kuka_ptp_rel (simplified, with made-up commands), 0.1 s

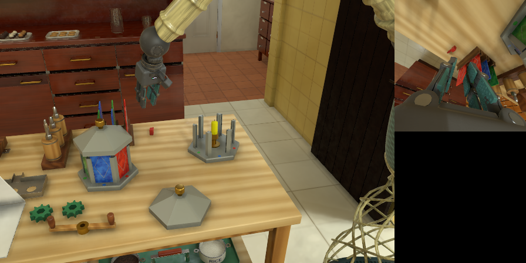R joints 132 -9 -7 89 -18 -31 72, 887 -271 179, 23 -34 -91, 81 59 -1, 27. Torso joints 606. Camera 682 757 641, 3 -87 -50, -100 -3 0

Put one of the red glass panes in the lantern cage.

PTP_REL {A1 -2.27, A2 -0.13, A3 -1.00, A4 -4.81, A5 1.51, A6 -3.92, A7 1.83}
